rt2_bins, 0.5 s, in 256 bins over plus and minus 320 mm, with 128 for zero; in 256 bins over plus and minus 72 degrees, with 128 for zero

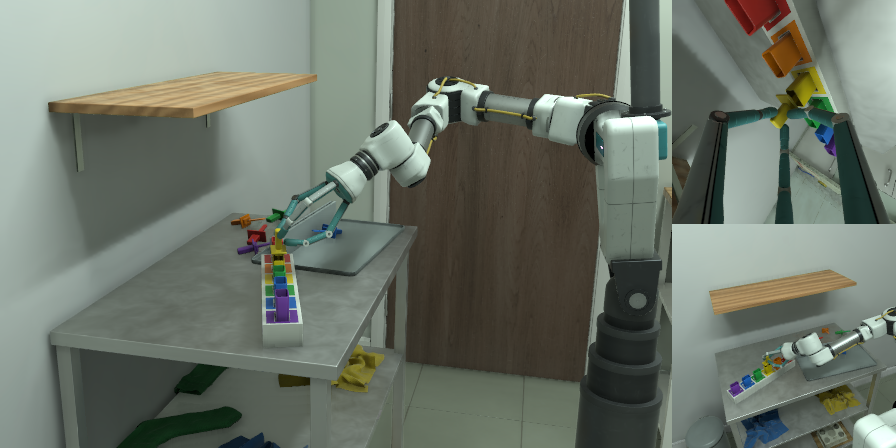R 693 134 135, 65 48 -59, -70 68 -22, 19, tips 0 -18 199, 10 6 197, -15 10 199. Base. Camera 292 1532 567, 20 -94 -27, -98 -21 1

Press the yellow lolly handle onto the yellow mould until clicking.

0 128 128 122 128 128 128 249 128 128 128 128 128 128 128 128 128 128 128 128
